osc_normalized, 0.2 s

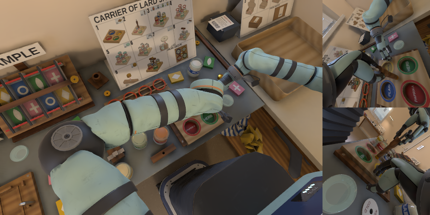R 417 -186 32, 0 22 -98, -1 97 22, 36, tips 13 15 104, 17 64 105, 4 63 105. L 395 -74 143, 1 1 -100, -57 82 0, 11, tips 14 -23 104, 13 -57 105, 5 -36 59. Base. Camera 255 210 656, 33 -25 -91, -51 -86 6

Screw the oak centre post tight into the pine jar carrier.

[0.000, 0.000, 0.000, 0.000, 0.000, 0.000, 0.07, 0.000, 0.000, 0.000, 0.000, 0.000, 0.000, 0.000, 0.000, 0.000, 0.009, 0.003, -0.003, -0.005, -0.014, -0.567, 1.00, -0.005, 0.011, 0.001, -0.002, -0.015, 0.001, 0.000, -0.001, -0.007, 0.000, 0.000, 0.000]
